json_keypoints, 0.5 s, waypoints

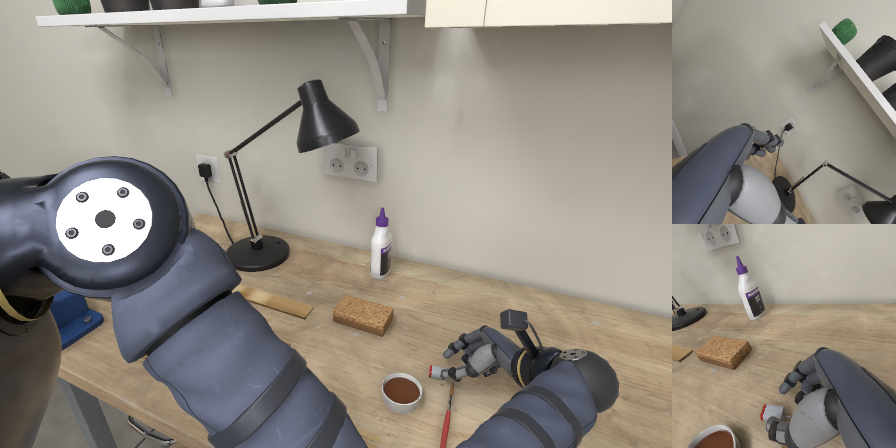R 153 -631 31, 45 59 -67, 79 -61 0, 17, tips 15 24 124, 16 69 125, 6 44 74, -10 40 66, -21 39 59. L 476 59 376, 13 -99 -10, -98 -15 16, 96, tips 15 12 123, 21 -106 124, 4 -106 125, -13 -107 122, -28 -104 102. Camera -262 -300 546, 85 -28 -45, -32 -95 -2
{"right": {"points": [99.3, -701.6, 111.9, 138.5, -619.4, 31.5, 168.0, -642.0, 31.4], "thumb": [15.3, 24.1, 123.6], "index": [15.8, 69.0, 125.1], "middle": [5.8, 43.5, 73.7], "ring": [-9.8, 39.8, 65.6], "little": [-21.4, 39.3, 59.3]}, "left": {"points": [460.2, 177.2, 388.6, 419.7, 50.2, 385.8, 532.8, 67.5, 366.9], "thumb": [15.0, 12.0, 123.1], "index": [21.1, -105.6, 124.2], "middle": [4.0, -106.2, 125.3], "ring": [-12.6, -106.9, 121.5], "little": [-28.2, -104.4, 102.2]}}

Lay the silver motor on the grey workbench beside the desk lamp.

{"right": {"points": [105.5, -692.8, 93.4, 143.1, -609.6, 13.0, 175.5, -634.4, 12.8], "thumb": [15.3, 22.0, 124.6], "index": [14.7, 72.4, 126.0], "middle": [6.0, 43.6, 74.7], "ring": [-9.6, 39.8, 65.5], "little": [-21.1, 39.4, 58.7]}, "left": {"points": [460.1, 177.3, 388.6, 419.6, 50.3, 385.9, 532.8, 67.7, 367.1]}}
